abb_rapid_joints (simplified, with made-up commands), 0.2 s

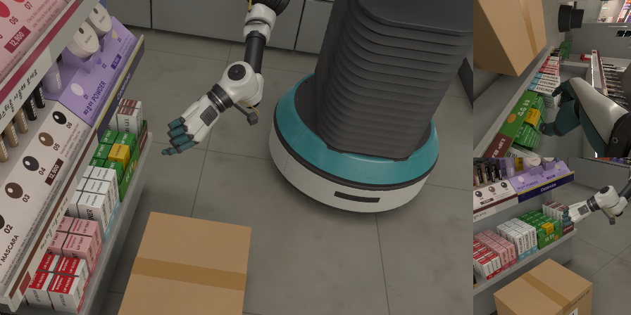R joints 4 34 91 -36 -44 28, 436 -548 387, -3 -78 -63, 100 -4 -1, 44, tips 15 6 124, 15 87 126, 6 44 74, -10 40 66, -22 39 60. Torso joints 33. Camera 1239 -376 1146, -72 -1 -70, -11 99 10
MoveAbsJ [3.5,33.7,90.8,-35.9,-43.9,28.2], v10, fine, tool0;
g_MoveTo 44.1;
Set_thumb [15.1,6.0,124.4];
Set_index [14.7,86.7,125.8];
Set_middle [6.2,43.6,74.2];
Set_ring [-10.2,40.1,66.1];
Set_little [-21.8,39.4,59.7];
Set_torso [33.2];

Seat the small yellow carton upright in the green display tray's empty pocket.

Stop;
